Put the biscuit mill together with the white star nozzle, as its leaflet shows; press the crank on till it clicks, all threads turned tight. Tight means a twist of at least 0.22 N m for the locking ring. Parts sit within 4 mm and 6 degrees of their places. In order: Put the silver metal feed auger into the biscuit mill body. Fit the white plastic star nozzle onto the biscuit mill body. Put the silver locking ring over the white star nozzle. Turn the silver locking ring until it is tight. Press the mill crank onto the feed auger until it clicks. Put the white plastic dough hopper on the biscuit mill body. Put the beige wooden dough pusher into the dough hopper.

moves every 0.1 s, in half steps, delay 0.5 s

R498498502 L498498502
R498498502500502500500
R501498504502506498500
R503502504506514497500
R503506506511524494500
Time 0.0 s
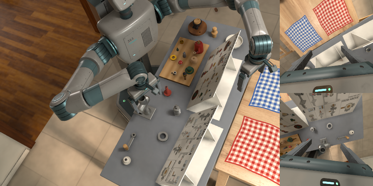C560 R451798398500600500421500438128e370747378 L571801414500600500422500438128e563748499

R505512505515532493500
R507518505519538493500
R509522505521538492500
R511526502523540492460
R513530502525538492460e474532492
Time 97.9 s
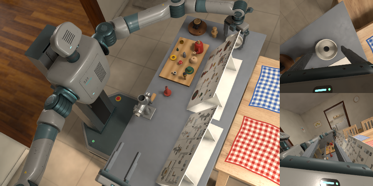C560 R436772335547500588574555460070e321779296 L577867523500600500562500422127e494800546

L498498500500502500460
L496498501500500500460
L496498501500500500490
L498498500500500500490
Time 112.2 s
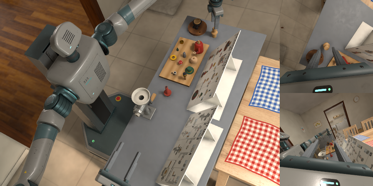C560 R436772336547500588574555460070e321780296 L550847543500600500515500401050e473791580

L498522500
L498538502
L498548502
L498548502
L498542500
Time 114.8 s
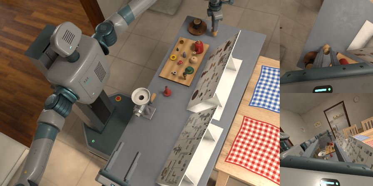C560 R436772336547500588574555460070e321780296 L549854543501600499514499401026e473793581

L450422397491502495500e520480476
L447424395493502495500
L440430399493502495500
L436434399493502495500
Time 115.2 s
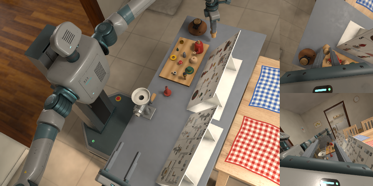C560 R436772336547500588574555460070e321779296 L545842529506600495512494401026e472791581

L428442401
L420448402495502497500
L414454403e528476461
L409460406496502499500e529472454
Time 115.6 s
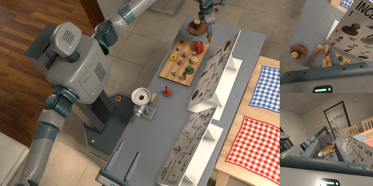C560 R436772335547500588574555460070e321779296 L537828511510599491511490401026e475787578

L405466407498502498500e530468450
L403470407498504500500
L401472408
L401474410500504502500
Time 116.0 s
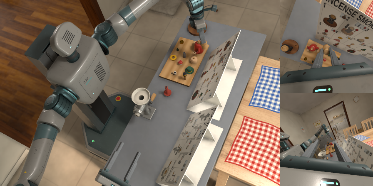C560 R436772335547500588574555460070e321779296 L524818493513598488510487401026e479784572

L401474410501504504500
L401476410503504504500
L401478408503504506500
L401480408503504506500e527448388
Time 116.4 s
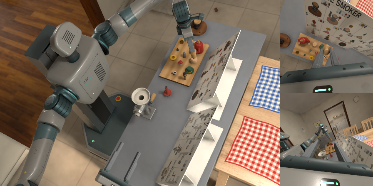C560 R436772335547500588574555461070e321780296 L508812476514598487508486401026e484778564

L399482410503502506500e520446383
L398484412505502507500
L398486414505502507500
L398488414508502509500
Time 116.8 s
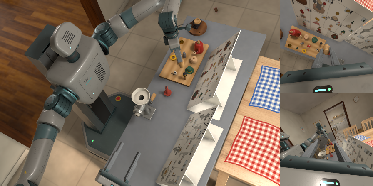C560 R436772335547500588574555460070e321780296 L490808460513598488506487401026e491772549

L398490416508502509500
L399492420508502509500
L407494429508502509500
L419496441506502511500
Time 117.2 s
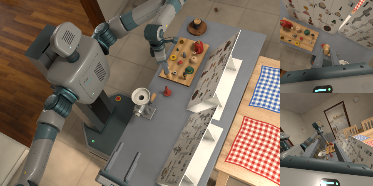C560 R436772335547500588574555461070e321779296 L473805443509599491505491401026e495762528

L440502460506502509500
L458508479503502508500
L474512492503502504500
L484510499
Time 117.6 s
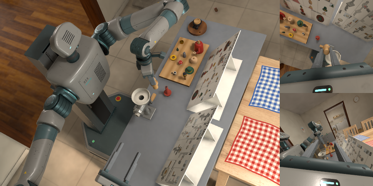C560 R436773335547500588574555461070e321779296 L455804428505600497505496400026e495754504

hold
hold
hold
hold
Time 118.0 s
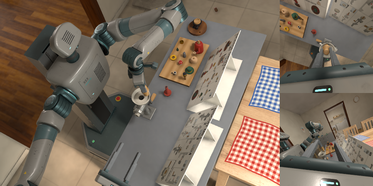C560 R436773335547500588574555461070e321779296 L445805420500600500504500400026e492752490

hold
hold
L499500506
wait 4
L490502502
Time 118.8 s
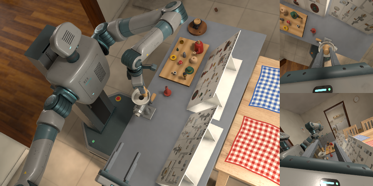C560 R436772335547500588574555460070e321779296 L444806420499600501503501400026e492752488

L478508502
L468516502
L466522502
L474526502
L486530502
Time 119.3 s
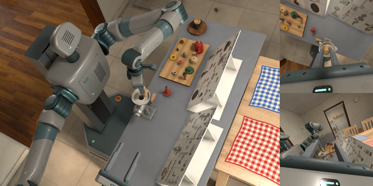C560 R436773335547500588574555461070e321779296 L444806420499600501503501400026e492752488

L494536503
L498540502
L498542502
L498542502
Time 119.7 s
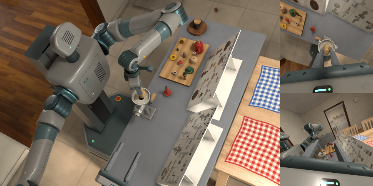C560 R436772335547500588574555461070e321779296 L439808420500600501503501400026e492752485

L499534504
L499524504
hold
hold
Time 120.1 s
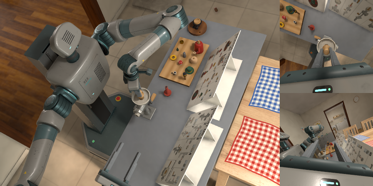C560 R436773335547500588574555460070e321779296 L437815420499600501503501400026e493755484

hold
L500502502500500500515
hold
hold
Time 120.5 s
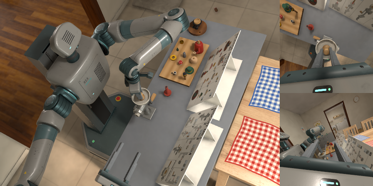C560 R436773335547500588574555461070e321779296 L437821420499600501503501400026e494759483

hold
hold
hold
L498482502
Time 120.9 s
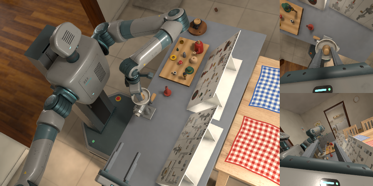C560 R436773335547500588574555460070e321779296 L437822420499600501503501400041e494759483

L497466505
L490446514
L482438527
L471432546
L460434560500500500529
L455436567
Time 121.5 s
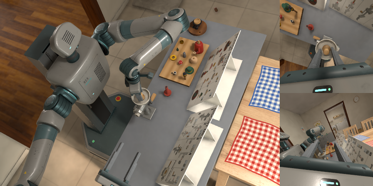C560 R436773335547500588574555461070e321779296 L437821420499600501503501400041e494759483

L454442565
L464456553
L476470539
L488484522
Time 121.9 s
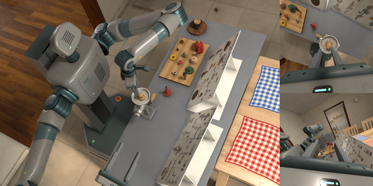C560 R436773335547500588574555461070e321779296 L434810425499600500503500400041e492752486

hold
hold
hold
hold
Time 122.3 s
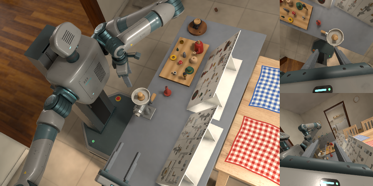C560 R436772335547500588574555461070e321779296 L427801435500600500503500400070e489743492

hold
hold
hold
hold
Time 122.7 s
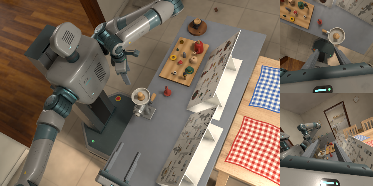C560 R436773335547500588574555461070e321779296 L426799437499600501503501400070e488742493

hold
hold
hold
hold
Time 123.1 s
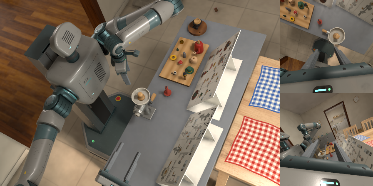C560 R436773335547500588574555461070e321779296 L426799437499600501503501400070e488742493

hold
hold
hold
hold
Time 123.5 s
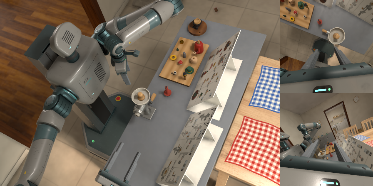C560 R436773335547500588574555461070e321779296 L426799437499600501503501400070e488742493

done
